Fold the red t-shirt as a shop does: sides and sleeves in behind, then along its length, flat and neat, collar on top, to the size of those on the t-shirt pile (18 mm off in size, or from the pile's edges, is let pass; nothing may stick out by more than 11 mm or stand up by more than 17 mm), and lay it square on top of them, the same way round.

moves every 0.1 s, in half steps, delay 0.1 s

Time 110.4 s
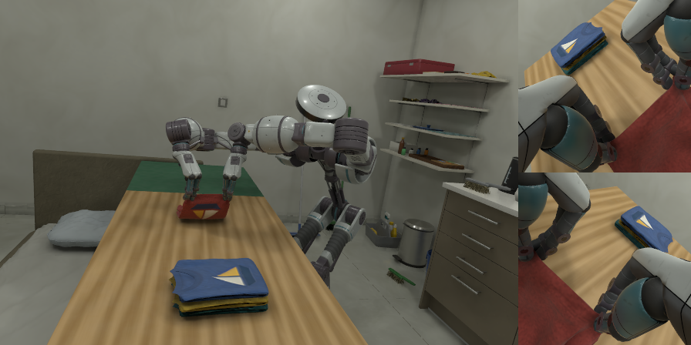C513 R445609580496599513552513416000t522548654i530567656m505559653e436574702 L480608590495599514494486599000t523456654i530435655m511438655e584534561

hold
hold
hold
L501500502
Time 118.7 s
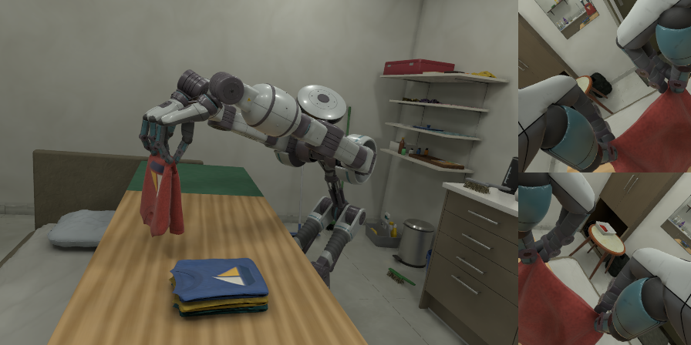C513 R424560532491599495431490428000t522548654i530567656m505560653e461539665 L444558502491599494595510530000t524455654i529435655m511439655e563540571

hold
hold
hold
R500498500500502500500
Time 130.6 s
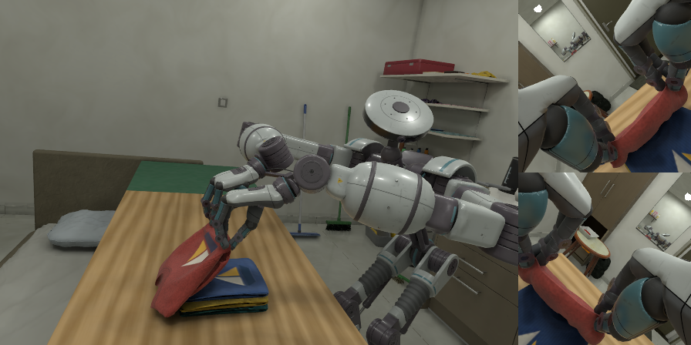C513 R482594482471595491418471451000t522548654i530567656m505560653e499552615 L493593448472595491596529502000t524455654i529435655m511439655e644564429

R534534508499500503500e498510501 L537534509500500504500
R531534510499500503500 L534536511499500503500
R530534508499500503500 L532536507499502503500
R527532508499500503500 L527534508499502503500
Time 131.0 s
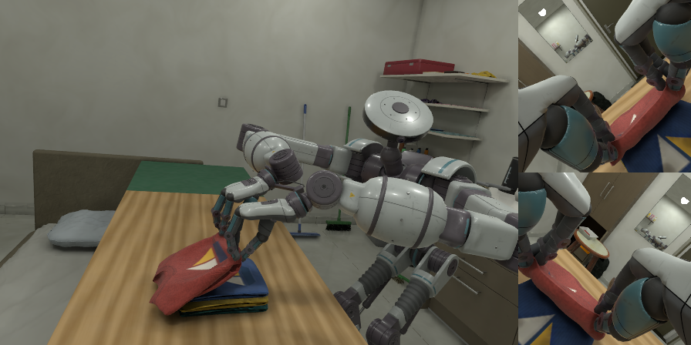C513 R489601484468594491419468451000t522548654i530567656m505560653e499554615 L500601450469594491595532502000t524455654i529435655m511439655e653568427

R526532506 L527534508e528510496
R525532507501500502500 L526532509e528508496
R522528506 L525530507501500502500e526510497
R519528505 L520530507
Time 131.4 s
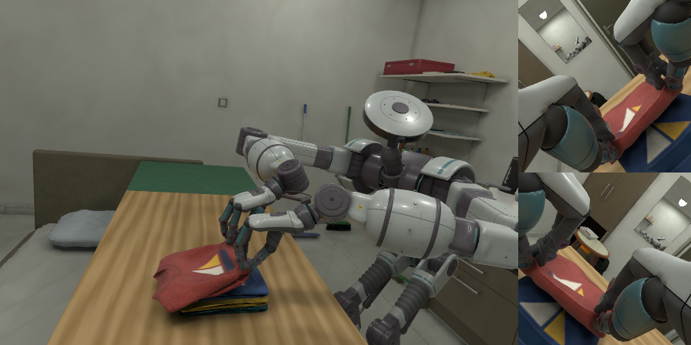C513 R494608486467594491419467451000t522548654i530567656m505560653e498558615 L505607451467594490594533501000t524455654i529435655m511439655e659571426

R519526505498502501500 L518526504498500501500
R516524505 L516524505
R515520503e500506496 L516522505
R514518504e501498497 L514520504501500502500
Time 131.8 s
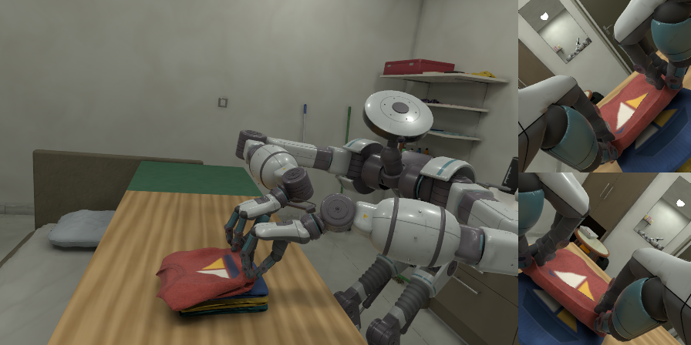C513 R498613487466593490419465452000t522548654i530567656m505560653e498561614 L509613452466594490594534501000t524455654i529435655m511439655e663574426

R511516503501500502500e502502495 L511516503
R505508502
R503504501 L503506501
hold
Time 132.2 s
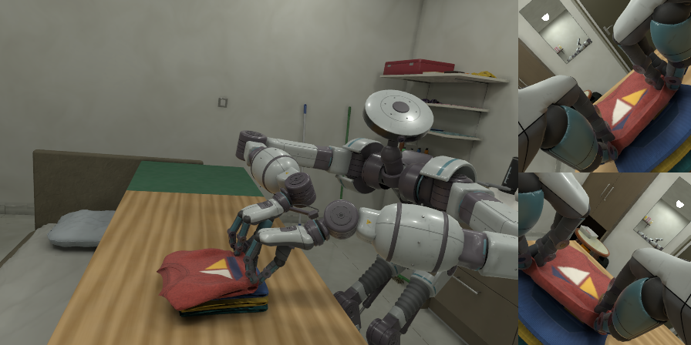C513 R500616487465593490420465452000t522548654i530567656m505560653e498561614 L511616453465593490594535502000t524455654i529435655m511439655e665575426

hold
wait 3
R498502501
hold
hold
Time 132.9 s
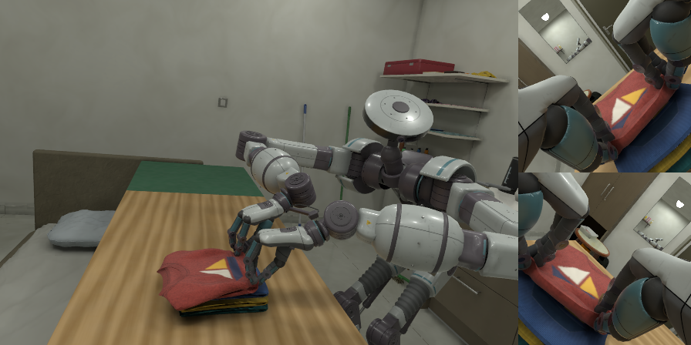C513 R500616488465593490419465452000t522548654i530567656m505560653e498561614 L511616453465593490594535502000t524455654i529435655m511439655e665575426

hold
R504500500 L500502500
R508502502498500501500 L503502501498500501500
R513504502499500503500 L505504502499500503500
R515504505500500504500 L508504502498500505500
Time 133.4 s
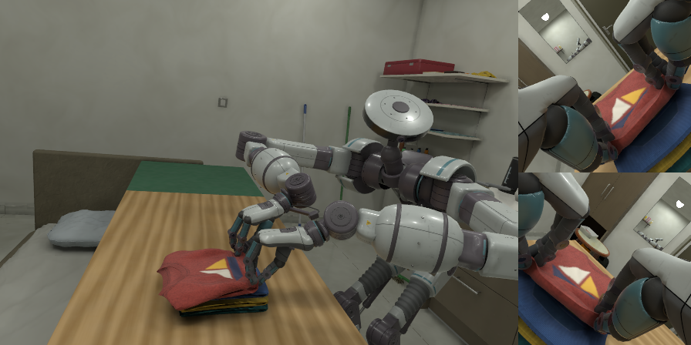C513 R500616488465593490420465452000t522548654i530567656m505560653e498562614 L512617453465593490594535502000t524455654i529435655m511439655e665575426

R518504504498500505500 L509504504498500505500
R516504505498500505500 L511504503498500505500
R516504505498500505500 L512504505498500505500
R516504505498500505500 L514504504498500505500
